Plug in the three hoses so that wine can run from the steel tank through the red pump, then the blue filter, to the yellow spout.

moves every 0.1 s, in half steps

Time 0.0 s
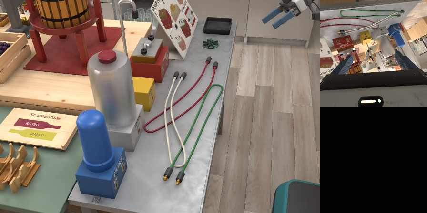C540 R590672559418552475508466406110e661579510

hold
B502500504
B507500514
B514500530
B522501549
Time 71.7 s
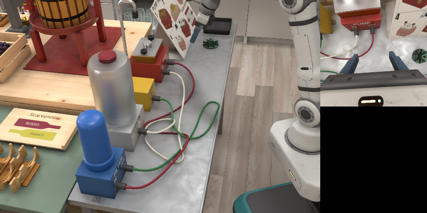C540 R526708607465593510526500597080e601631530

hold
hold
hold
hold
hold
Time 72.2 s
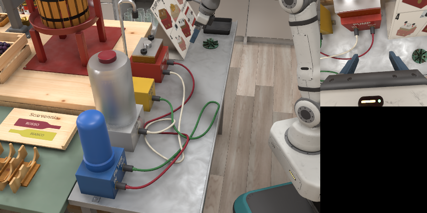C540 R526708607465593510526500597080e601631530

done
